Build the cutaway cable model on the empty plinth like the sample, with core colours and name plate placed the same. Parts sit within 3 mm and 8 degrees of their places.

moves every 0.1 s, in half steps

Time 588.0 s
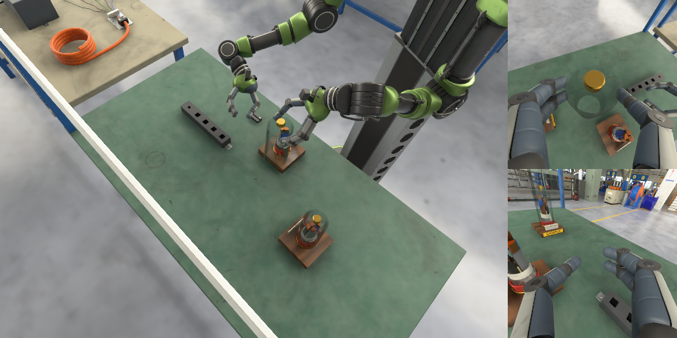C560 R495714434491527404403477503031t500475645i512523647m488524647e562665505 L524673385426565481475500597066t500542645i512458647m488459647e643669414

L546474642502528502500
L544482640502528502500
L541494633502526502500
L536508611500524500500
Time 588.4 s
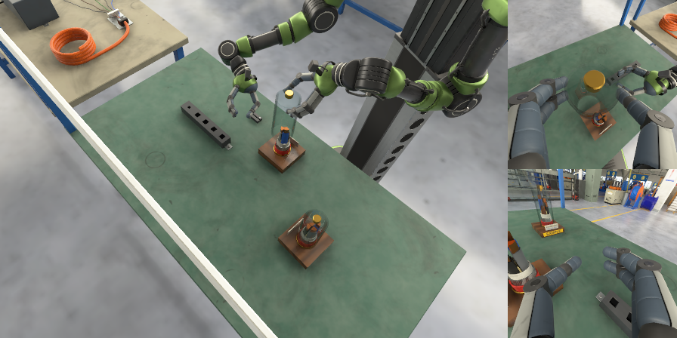C560 R495714434491527404403477503031t500475645i512523647m488524647e562665505 L530669408424564492489500599066t500542645i512458647m488459647e653668413

L528520581500520500500
L519524549500514500500
L510524528502510500500
L506518513
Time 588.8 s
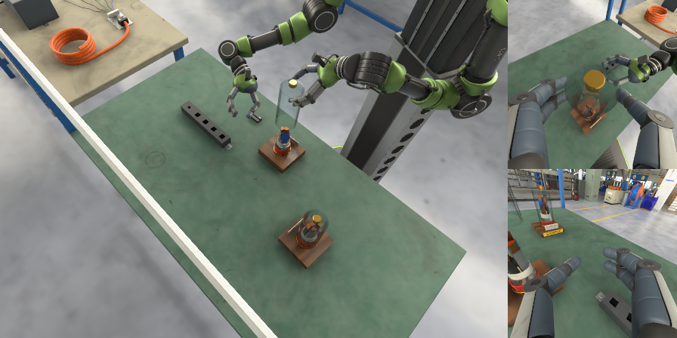C560 R495714434491527404403477503031t500475645i512523647m488524647e562665505 L534673421423564500500500600066t500542645i512458647m488459647e658667411

L503514507502504500500
hold
L504502501500502500500
hold
